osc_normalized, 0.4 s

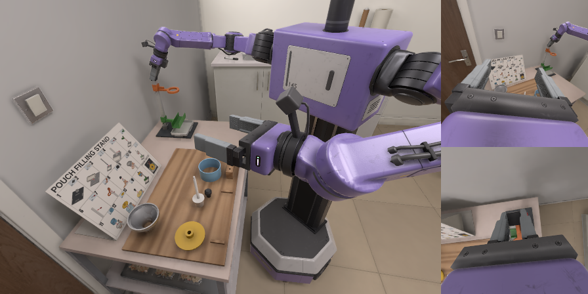R 360 -757 336, 34 -35 -87, -73 -68 0, 26. L 545 80 488, 27 -96 -7, -96 -26 -14, 94. Base. Camera 733 351 710, -45 -65 -62, -79 61 -6

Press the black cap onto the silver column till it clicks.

[0.003, 0.003, 0.006, 0.005, -0.003, 0.000, 0.19, 0.000, 0.000, 0.000, 0.000, 0.000, 0.000, -1.00, 0.000, 0.000, 0.000]
